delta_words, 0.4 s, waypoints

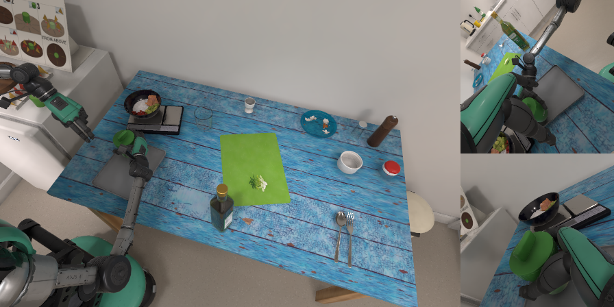R -406 863 614, -82 40 42, 45 0 89, 96, tips 16 -7 123, 22 105 124, 4 106 125, -13 107 121, -28 104 102. L -510 718 552, 1 100 1, -86 1 51, 96, tips 16 9 124, 23 -103 125, 6 -103 126, -10 -40 66, -22 -39 60. Base. Camera 923, 3 84 55, 100 -3 0

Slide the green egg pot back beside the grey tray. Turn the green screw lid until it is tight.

R right 31 up 1 near 15 tipaway 0t499497501i500500500m500500500r500500500l500500500 Lt500499501i500500500m500500500r500500500l500500500 B500500500
